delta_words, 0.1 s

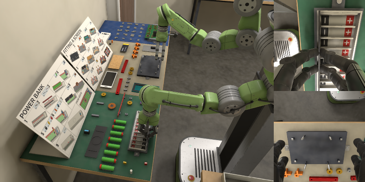R 157 761 1150, 0 100 0, -15 0 -99, 126, tips 18 -74 147, 18 74 147, -18 74 147, -18 -74 147. L 63 865 614, 0 100 1, -98 0 19, 0, tips 18 6 147, 18 -8 146, -18 -7 146, -18 7 146. Base. Camera 899, 1 69 72, 100 -1 0

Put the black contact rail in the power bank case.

R right 0 L down 4 tipaway 0t500489495i500516492m500515493r500487494 B500500500
